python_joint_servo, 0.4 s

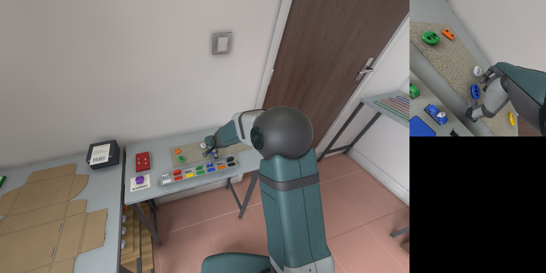R joints -21 32 109 2 -11, 594 218 19, 6 -11 -99, 86 51 0, 30, tips 16 16 107, 16 78 107, 7 44 74. Torso joints 507. Base. Head 7 44. Camera 22 183 683, 71 9 -69, 12 -99 0
arm.servo_j([-0.374, 0.556, 1.903, 0.030, -0.200])
arm.gripper.move(0.030)
arm.move_thumb(0.016, 0.016, 0.107)
arm.move_index(0.016, 0.078, 0.107)
arm.move_middle(0.007, 0.044, 0.074)
torso.move(0.507)
base.move(0.000, 0.000, 0.000)
head.move(0.124, 0.767)

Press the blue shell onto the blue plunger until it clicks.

arm.servo_j([-0.366, 0.606, 1.873, -0.004, -0.275])
arm.move_thumb(0.016, 0.017, 0.106)
arm.move_middle(0.007, 0.043, 0.074)
